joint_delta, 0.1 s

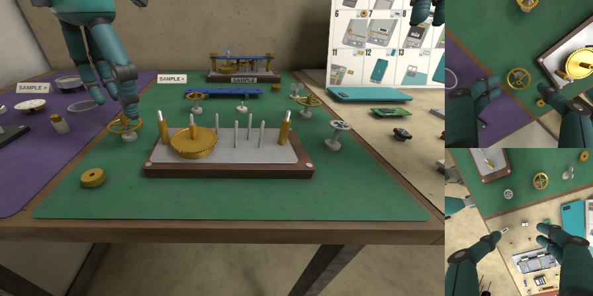R joints 92 79 -53 121 -79 97 -100, 420 -236 165, 0 1 -100, 97 -26 0, 58, tips 0 -38 146, 12 37 147, -12 37 147. L joints 123 64 -106 117 -81 64 -59, 434 147 65, 0 -1 -100, -68 -73 1, 60, tips 0 39 146, 12 -38 147, -12 -38 147. Torso joints 421. Base. Head 0 37. Camera 188 0 165, 80 0 -60, 0 -100 0

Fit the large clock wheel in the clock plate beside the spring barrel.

R496499498499498498499501t500500500i500501500m500500500 L485488482497480477508497t500498500i500501500m500501500 T502 B500500500
